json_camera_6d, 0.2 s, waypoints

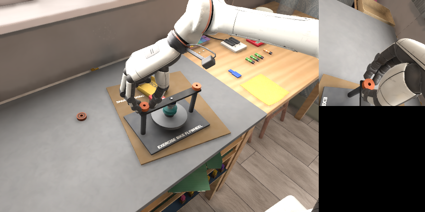R -42 -6 702, -8 71 70, -98 7 -18, 19, tips 21 46 176, 34 87 178, 8 86 177, -14 61 79, -31 59 72. Base. Camera 641, 7 -71 -70
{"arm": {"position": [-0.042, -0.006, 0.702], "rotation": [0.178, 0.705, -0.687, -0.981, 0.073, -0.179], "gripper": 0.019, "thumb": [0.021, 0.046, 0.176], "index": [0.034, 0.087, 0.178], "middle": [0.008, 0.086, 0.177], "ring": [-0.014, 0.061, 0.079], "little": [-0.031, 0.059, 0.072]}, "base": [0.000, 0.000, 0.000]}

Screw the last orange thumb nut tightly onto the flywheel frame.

{"arm": {"position": [-0.042, -0.003, 0.705], "rotation": [0.178, 0.704, -0.687, -0.981, 0.074, -0.179], "gripper": 0.005, "thumb": [0.023, 0.060, 0.172], "index": [0.033, 0.081, 0.176], "middle": [0.008, 0.077, 0.174], "ring": [-0.015, 0.061, 0.079], "little": [-0.030, 0.059, 0.073]}, "base": [0.000, 0.000, 0.000]}
